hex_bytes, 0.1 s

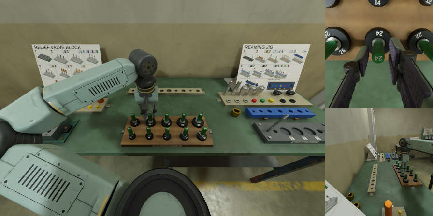R -60 390 331, 0 100 0, -100 0 0, 30. Base. Head 0 46. Camera 475, 0 72 69, 100 0 0

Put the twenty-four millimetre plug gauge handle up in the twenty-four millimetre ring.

81F7E174B800800800C0E800800800800800
